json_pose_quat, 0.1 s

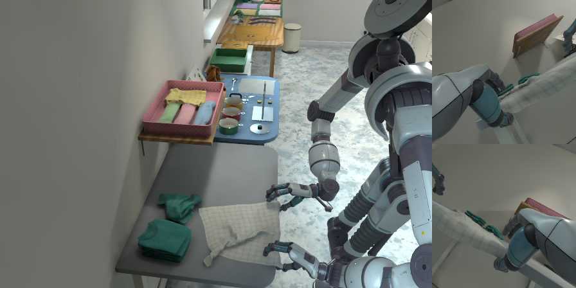R 392 35 750, 79 19 -58, 56 15 81, 67, tips 22 13 154, 30 101 154, 6 101 155. L 388 345 750, 78 -19 -59, -57 15 -81, 65, tips 22 -17 153, 30 -102 155, 6 -102 154. Base. Camera 456 1285 1892, 13 -82 -56, -99 -15 -1
{"right": {"position": [0.392, 0.035, 0.750], "rotation": [0.284, 0.544, 0.704, 0.356], "gripper": 0.067, "thumb": [0.022, 0.013, 0.154], "index": [0.030, 0.101, 0.154], "middle": [0.006, 0.101, 0.155]}, "left": {"position": [0.388, 0.345, 0.750], "rotation": [0.282, -0.549, 0.703, -0.353], "gripper": 0.065, "thumb": [0.022, -0.017, 0.153], "index": [0.030, -0.102, 0.155], "middle": [0.006, -0.102, 0.154]}, "base": [0.000, 0.000, 0.000]}

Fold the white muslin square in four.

{"right": {"position": [0.389, 0.035, 0.752], "gripper": 0.059, "thumb": [0.022, 0.015, 0.154], "index": [0.030, 0.098, 0.154], "middle": [0.006, 0.098, 0.155]}, "left": {"position": [0.383, 0.345, 0.752], "gripper": 0.062, "thumb": [0.022, -0.018, 0.153], "index": [0.030, -0.100, 0.155], "middle": [0.006, -0.098, 0.154]}}
